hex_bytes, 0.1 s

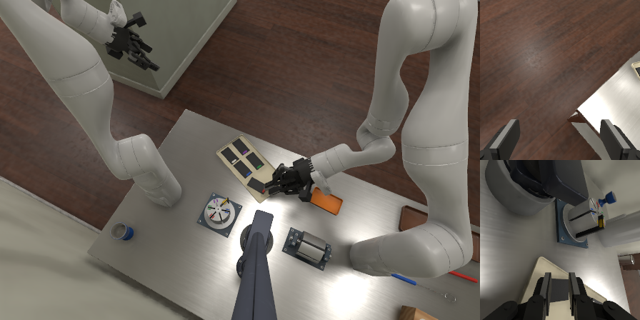R 106 733 247, -79 58 -20, -61 -71 36, 20. L -287 577 635, 53 82 22, 41 -2 -91, 85. Camera 1644, 0 91 42, 100 0 0

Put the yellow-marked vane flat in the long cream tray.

82684480384C7F8846C40800800800800800800000
